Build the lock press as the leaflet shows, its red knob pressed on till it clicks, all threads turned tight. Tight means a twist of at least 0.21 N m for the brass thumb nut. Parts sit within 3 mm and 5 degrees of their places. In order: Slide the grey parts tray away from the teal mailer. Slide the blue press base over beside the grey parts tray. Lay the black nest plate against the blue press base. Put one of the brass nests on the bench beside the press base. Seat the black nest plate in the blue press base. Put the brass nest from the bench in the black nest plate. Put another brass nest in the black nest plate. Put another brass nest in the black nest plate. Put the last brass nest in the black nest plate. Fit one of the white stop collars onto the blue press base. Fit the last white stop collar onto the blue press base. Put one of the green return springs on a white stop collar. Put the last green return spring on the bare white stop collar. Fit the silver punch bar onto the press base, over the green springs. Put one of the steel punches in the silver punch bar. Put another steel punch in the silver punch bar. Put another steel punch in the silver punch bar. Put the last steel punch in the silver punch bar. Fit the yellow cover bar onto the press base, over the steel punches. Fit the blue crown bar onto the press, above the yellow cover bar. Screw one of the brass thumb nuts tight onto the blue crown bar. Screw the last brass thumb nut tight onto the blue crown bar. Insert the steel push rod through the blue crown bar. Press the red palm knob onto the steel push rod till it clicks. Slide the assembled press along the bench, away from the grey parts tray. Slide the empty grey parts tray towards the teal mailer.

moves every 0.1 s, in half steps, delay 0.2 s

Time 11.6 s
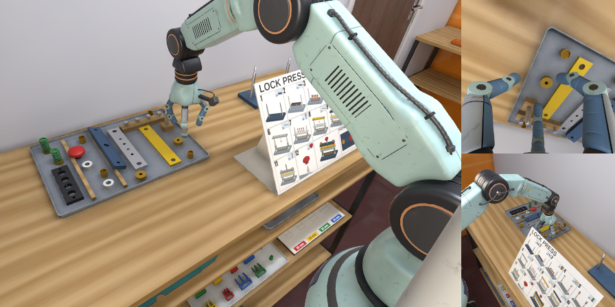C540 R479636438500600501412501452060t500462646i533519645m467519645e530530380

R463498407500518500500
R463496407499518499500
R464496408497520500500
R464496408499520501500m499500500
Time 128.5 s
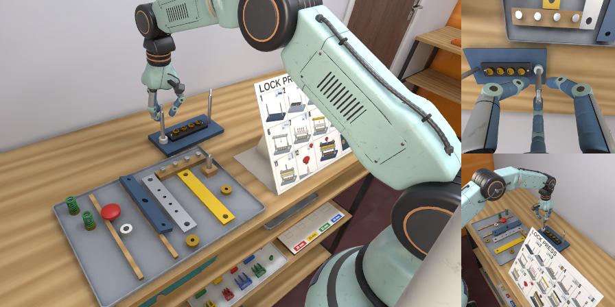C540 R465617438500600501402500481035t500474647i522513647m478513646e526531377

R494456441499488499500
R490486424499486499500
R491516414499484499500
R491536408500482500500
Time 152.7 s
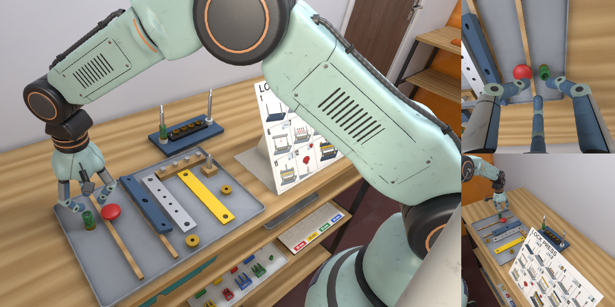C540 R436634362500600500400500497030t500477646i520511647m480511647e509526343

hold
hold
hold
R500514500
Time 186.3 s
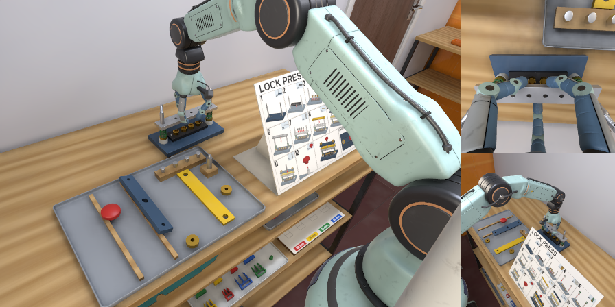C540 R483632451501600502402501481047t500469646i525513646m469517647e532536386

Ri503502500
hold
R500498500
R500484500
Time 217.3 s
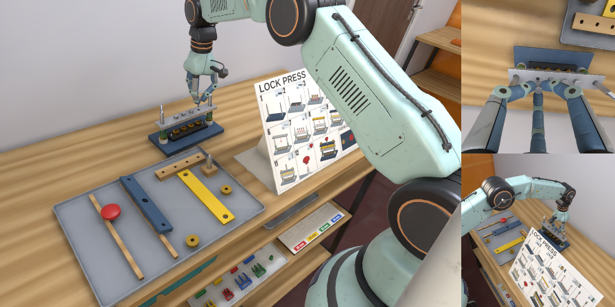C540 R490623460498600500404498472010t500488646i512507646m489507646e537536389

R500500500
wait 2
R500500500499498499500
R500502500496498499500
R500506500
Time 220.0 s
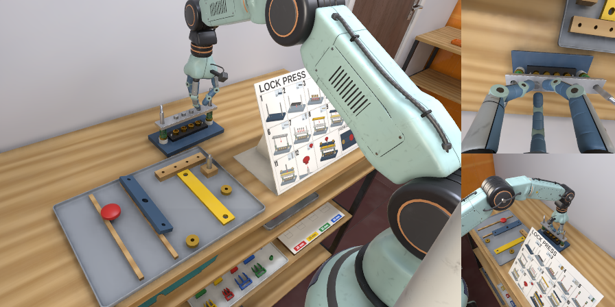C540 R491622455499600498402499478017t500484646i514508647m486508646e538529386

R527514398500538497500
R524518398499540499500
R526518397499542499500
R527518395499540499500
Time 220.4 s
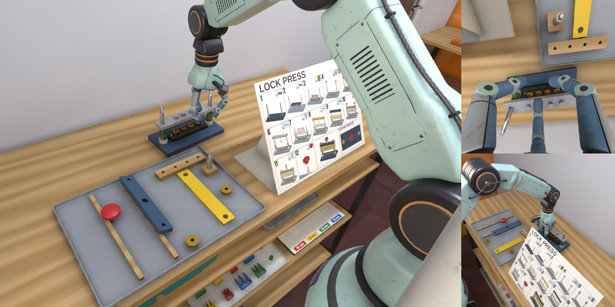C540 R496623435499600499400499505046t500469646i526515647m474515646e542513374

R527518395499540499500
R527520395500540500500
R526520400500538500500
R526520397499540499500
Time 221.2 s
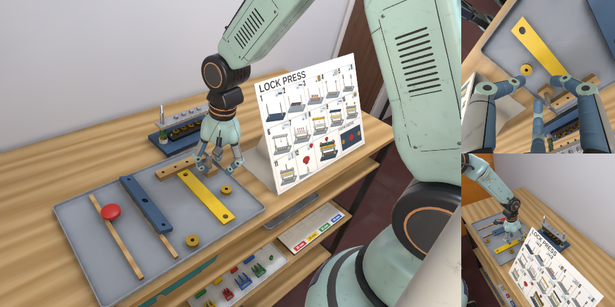C540 R507631389500600500421499561047t500468646i527516647m473516646e547497353

R514526440500524500500
R508528467499514501500
R504520487
hold
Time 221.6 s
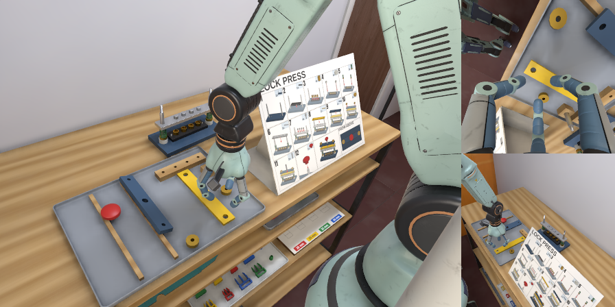C540 R511636373500600501436499577047t500468646i527516647m473516646e545497350

hold
hold
R500500500
hold
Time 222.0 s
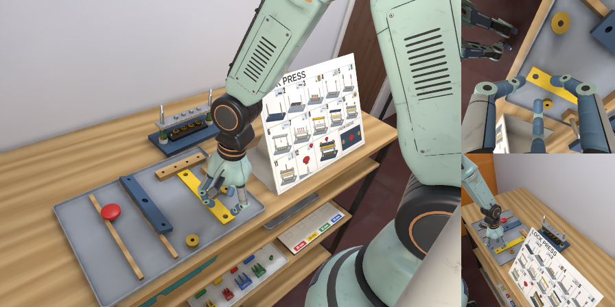C540 R511638372499600500437500578047t500468646i527516647m473516646e545497350

hold
R500514500
R500528500
R500540500500500497500
R499544501
R499536501
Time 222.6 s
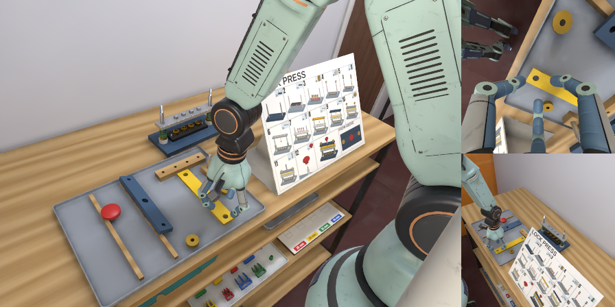C540 R511641372500600500437500578047t500468646i527516647m473516646e542499352

R500524500
R501512499
hold
hold
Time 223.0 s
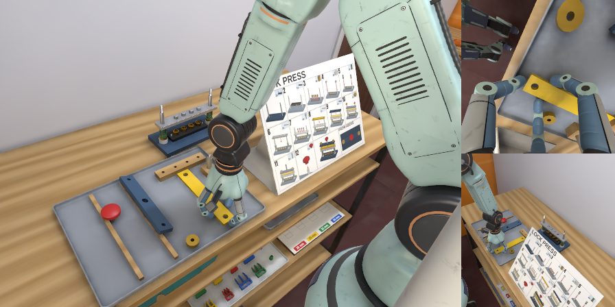C540 R511649372501600500437500578047t500468646i527516646m473516646e537504356

R500502500500500500500t500504500i497498500m503498500
hold
Ri497498500
Rt500499500i497498500m499500500
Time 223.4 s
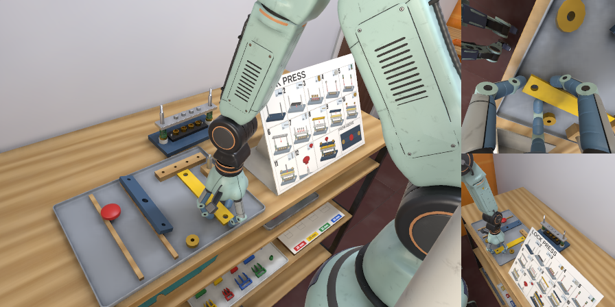C540 R511649372500600500437500578045t500470646i526515646m474515646e537504356

Ri497498500
Rt500501500i500499500m501499500
Rt500505499i495497498m506497498
R503502500t500509498i491494497m511494497
Rt500510497i488493496m513493496
Rm511494496
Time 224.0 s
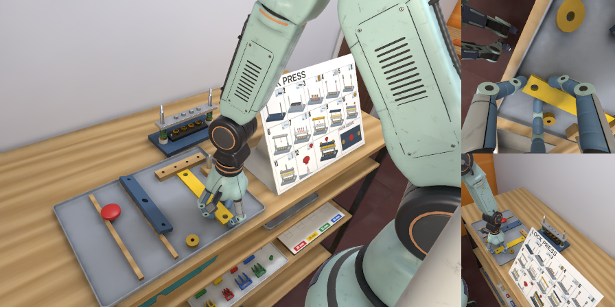C540 R511649372500600500437500578040t500472646i523513646m475514646e537504356

Ri489495495
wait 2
R499496501499500499500
R499492501496500496500
R499488501494500495500t500506498i490497497m510497497
R500490500494500495500t500499500i494499499m506499498
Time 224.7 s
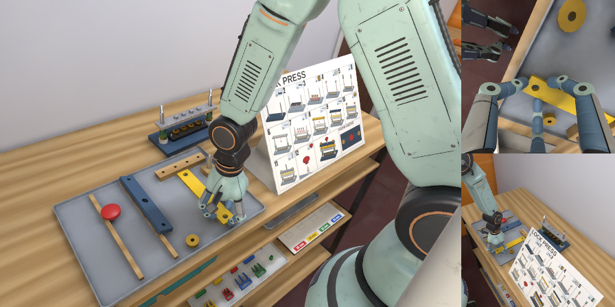C540 R511649372501600500437501578036t500474646i522511645m476512645e537504356

R497486500494500497500t500499500i493498498m508498498
R499486499494500497500t500501500i492498497m509498497
R500488500494500495500i491497497
R501488499494500495500m509498497
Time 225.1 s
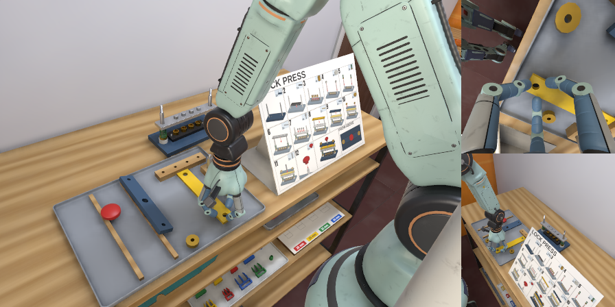C540 R511646372504600495437507578030t500479644i521510645m478510645e538503356

R508492488
R519496476499500499500
R524498470
R523500472
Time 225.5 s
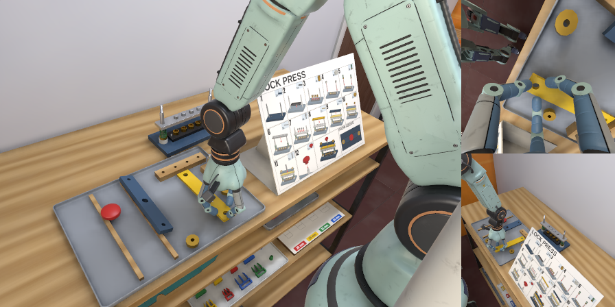C540 R511644371507599492438511577029t500480644i521509645m478510645e539503355

R515506481503500503500
R507510493504500504500
R503512497506500505500
R501512499506500505500
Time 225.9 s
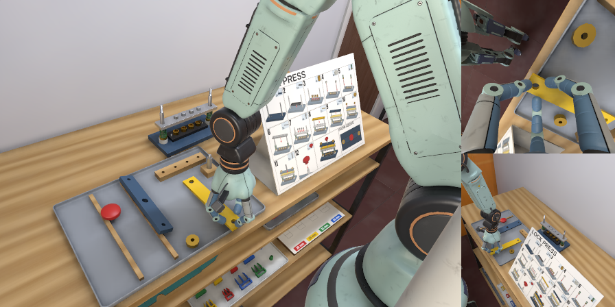C540 R516645365506600493437509577029t500480644i521509645m478510645e540501353

Rt500501499
R501508499
hold
hold
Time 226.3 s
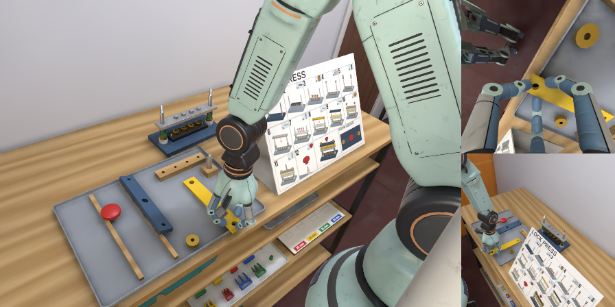C540 R516646365503600496437505578029t500480643i521509645m478510645e540501353

Rt500499500i493499497m508499497
Rt500495501i499502499m502502499
Rt500489503i505506501m496505501
Rt500487504i507507502m494506502
Rt500486504i508507502m493507502
Rt500494501m495505501
R500490500t500499500i502502500m498502500
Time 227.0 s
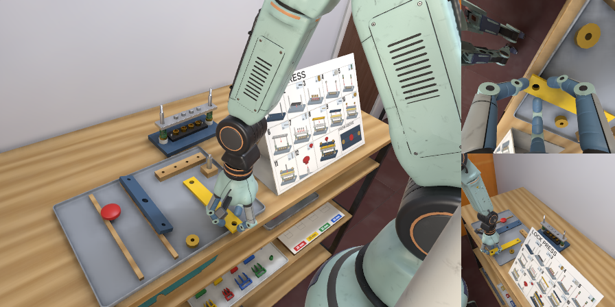C540 R516647365503600496437505578045t500469646i526514646m474514646e539501353

R500474500t500501500
R499458501500492500500m501499500
R497448506500476500500i500499500
R493448510499458501500t500494500i505502500m495502500
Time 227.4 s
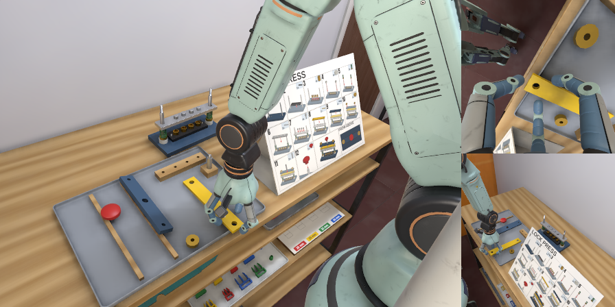C540 R516643365503600496437505577052t500466647i529517646m471517646e543498350

R489456515497440503500
R488466519497428503500
R487474521497418503500
R487484521497416503500
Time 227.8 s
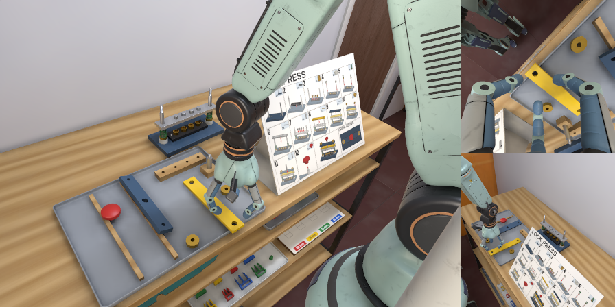C540 R515632368503600496413504550060t500461647i533519646m467519646e550493346

R488490519499416501500
R488492519499414501500
R487496521497416503500
R487498521497416503500
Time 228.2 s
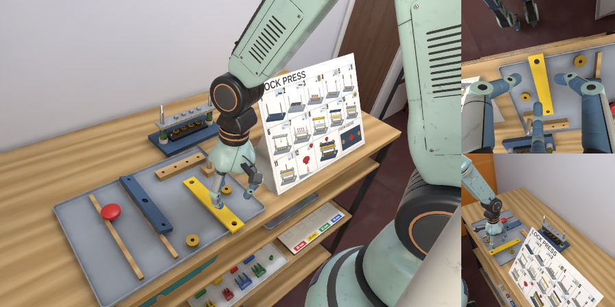C540 R512629372503600496401503489063t500461647i534519646m466519646e550494347

R487500521497416503500
R488502519497416503500
R488504519497416503500
R488508519499416504500
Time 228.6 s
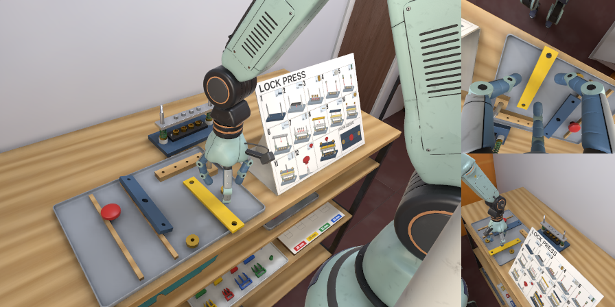C540 R509628377504600496427500432063t500461647i534519646m466519646e548495349

R487510521499416504500
R488516519497422503500
R489524515497434503500
R492530512497448503500
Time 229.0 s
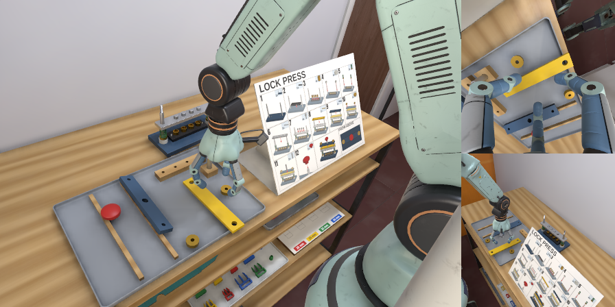C540 R507630381504600496481497402063t500461647i534519646m466519646e545498352

R496534507499466501500
R497526503501484501500
R499512501
hold
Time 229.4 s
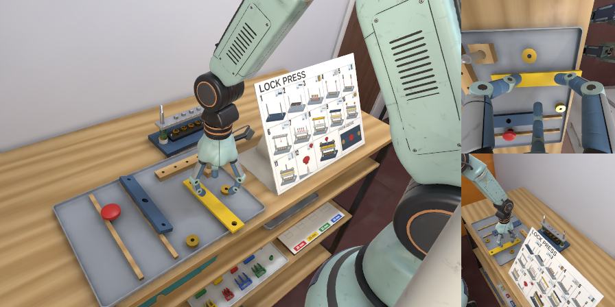C540 R505637383504600496515495401063t500461647i534519646m466519646e541502356

hold
hold
hold
R500514500
R499530499
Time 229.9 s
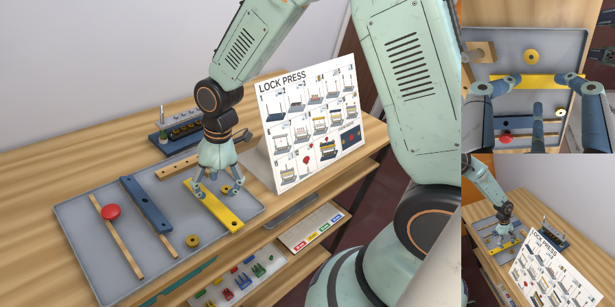C540 R505638383503600496515496401063t500461647i534519646m466519646e541502356

R499540499499498501500
R500542500
R501536499500500500500
R500524500
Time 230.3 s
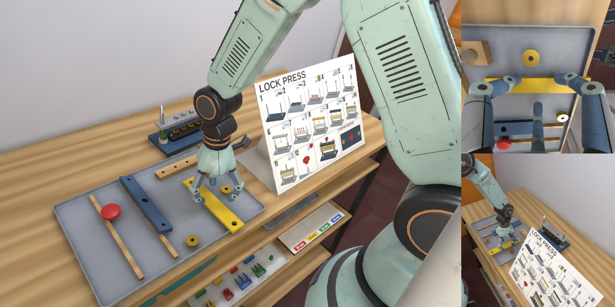C540 R505644383503600496516495401063t500461647i534519646m466519646e537506360

R500512500
hold
hold
Rt500504500i496498500m504498500
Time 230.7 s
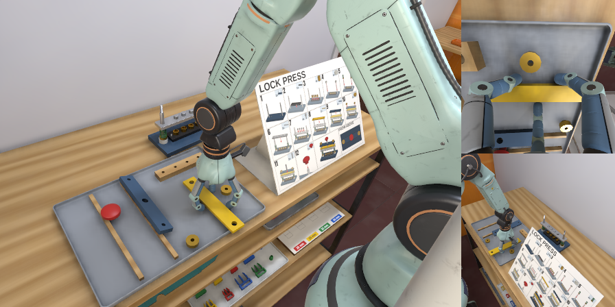C540 R505649383503600496516496401062t500461646i534519646m466519646e535508361

hold
Rt500504500i496498500m504498500
Rt500504500i496498500m504498500
Rt500504500i496498500m504498500
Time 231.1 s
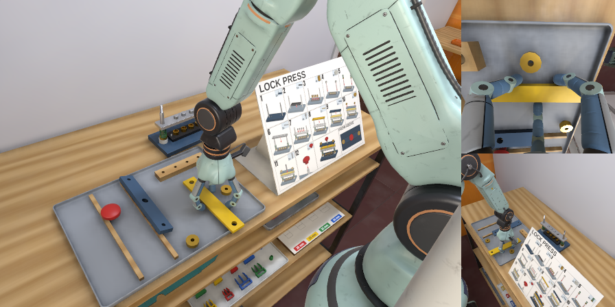C540 R505649383503600496516496401056t500463646i531518646m469518646e535508361

Rt500504500i496498500m500501500
Rt500504500i499500500m499501500
Rt500504500i501501500
Rt500504500
Rt500504500
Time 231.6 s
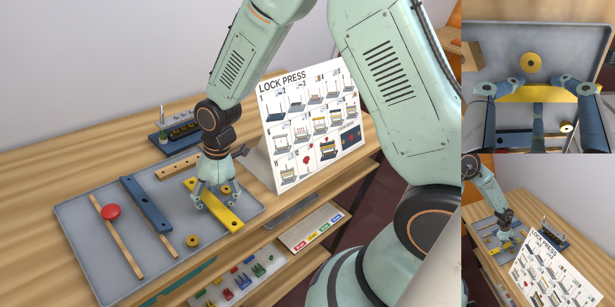C540 R505649383503600496516496401050t500469646i528516647m469518647e535508361

Rt500502500
Rt500502499i495497499m505497499
Rt500503498i494496498m506496498
Rt500504499i494497499
hold
Ri497500500m506497499
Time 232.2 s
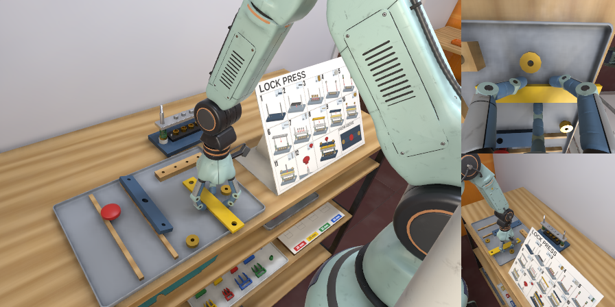C540 R505649383503600496516496401045t500471646i525513646m470517646e535508361

hold
R501498499
R500482500
R497460503500502500500m506496498
R495434514500510500500
R492418527500518500500m506495498
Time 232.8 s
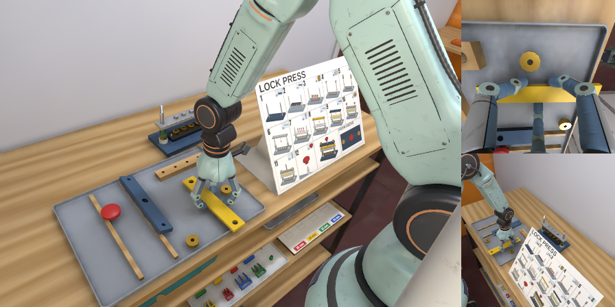C540 R505645383503600496515496401045t500472646i525513646m471517647e537506359

R484418550501532499500i497501499
R475428569503544497500
R470442584504554498500
R469454591503560500500
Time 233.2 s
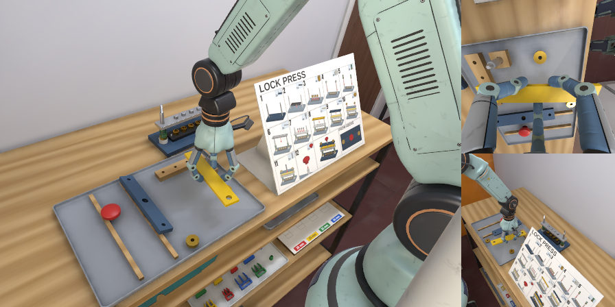C540 R502628393503600497492497400045t500472646i525514646m470517646e544500357

R470462596503562500500
R470466596503562500500
R467464597504562498500
R468466595504562498500
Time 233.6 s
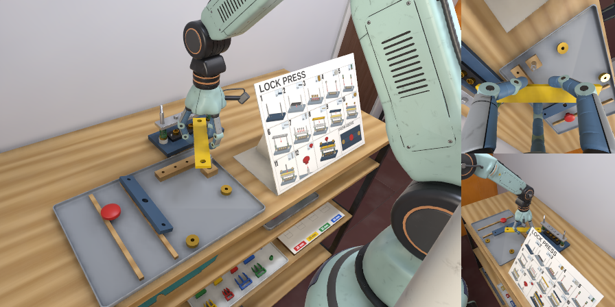C540 R495618414502600498448499414045t500472646i525514646m470517646e543505364

R468466595504562501500
R470466596504562501500
R471468592504560501500
R472472585504556501500
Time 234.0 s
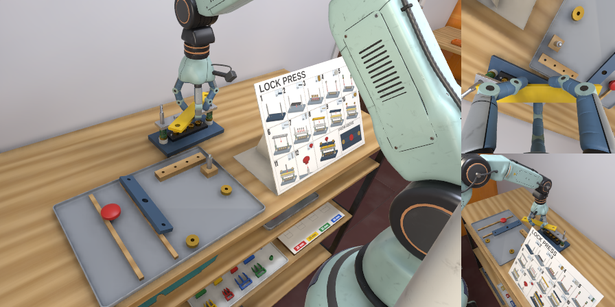C540 R488611435502600499415501447045t500472646i525514646m470517646e539515373

R477484568501544501500
R484502548501530501500
R492520527501516501500
R496530510501506501500
